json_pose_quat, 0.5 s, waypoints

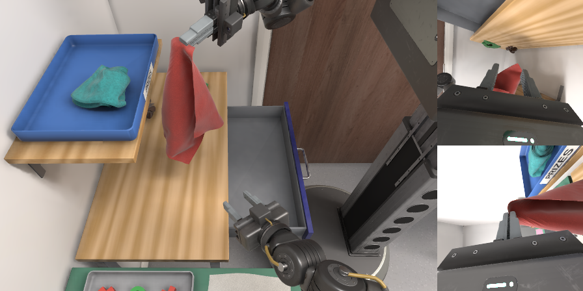R 555 21 1246, 66 74 -13, 7 -23 -97, 2. L 454 198 928, 52 -77 -38, 84 54 6, 47. Base. Camera 477 516 1557, 3 -61 -79, -100 -2 -2
{"right": {"position": [0.555, 0.021, 1.246], "rotation": [0.589, -0.727, 0.191, -0.298], "gripper": 0.002}, "left": {"position": [0.454, 0.198, 0.928], "rotation": [0.499, 0.415, 0.720, -0.245], "gripper": 0.047}, "base": [0.000, 0.000, 0.000]}

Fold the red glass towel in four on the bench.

{"right": {"position": [0.526, 0.037, 1.214], "rotation": [0.584, -0.787, 0.097, -0.173], "gripper": 0.000}, "left": {"position": [0.447, 0.213, 0.935], "rotation": [0.510, 0.442, 0.670, -0.309]}}
